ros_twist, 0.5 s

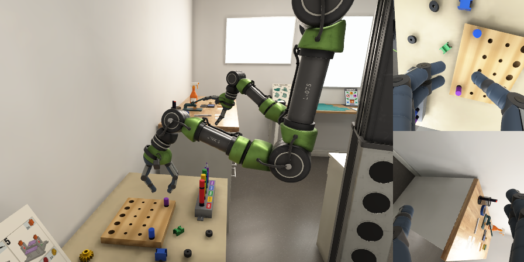R 569 -374 320, 80 -25 -54, 52 -16 84, 126, tips 0 -75 146, 12 74 147, -12 74 147. L 496 251 180, -7 -4 -100, 90 43 -8, 37, tips 0 27 145, 12 -26 146, -12 -27 146. Base. Camera 73 889 594, 40 -87 -28, -91 -42 0

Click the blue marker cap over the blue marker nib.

right_twist: {linear: {x: 0.000, y: 0.000, z: 0.000}, angular: {x: 0.00, y: 0.00, z: 0.00}}
right_gripper: {position: 0.126}
right_thumb: {thumb_x: 0.000, thumb_y: 0.000, thumb_z: 0.000}
right_index: {index_x: 0.000, index_y: 0.000, index_z: 0.000}
right_middle: {middle_x: 0.000, middle_y: 0.000, middle_z: 0.000}
left_twist: {linear: {x: 0.014, y: 0.082, z: -0.159}, angular: {x: -0.01, y: -0.01, z: 0.08}}
left_gripper: {position: 0.037}
left_thumb: {thumb_x: 0.000, thumb_y: 0.000, thumb_z: 0.000}
left_index: {index_x: 0.000, index_y: 0.000, index_z: 0.000}
left_middle: {middle_x: 0.000, middle_y: 0.000, middle_z: 0.000}
cmd_vel: {linear: {x: 0.000, y: 0.000}, angular: {z: 0.000}}
